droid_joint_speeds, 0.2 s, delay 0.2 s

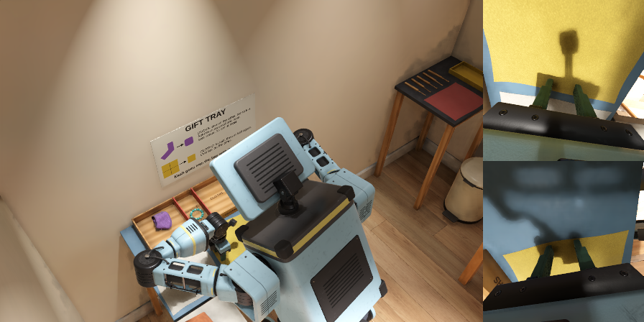R joints 116 28 -104 132 -104 80 26, 328 -81 15, 0 1 -100, -98 18 0, 40. L joints 116 37 -103 130 77 -80 -7, 363 129 14, 0 0 -100, -98 19 0, 40. Torso joints 358. Base. Camera -436 709 1623, 51 -46 -73, -69 -72 -3

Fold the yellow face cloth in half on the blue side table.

[-0.03, -0.02, -0.02, -0.04, -0.03, -0.01, -0.01, 0.63, -0.03, 0.02, -0.02, -0.02, -0.03, 0.02, -0.03, 0.63, 0.000, 0.000, 0.000, 0.00]
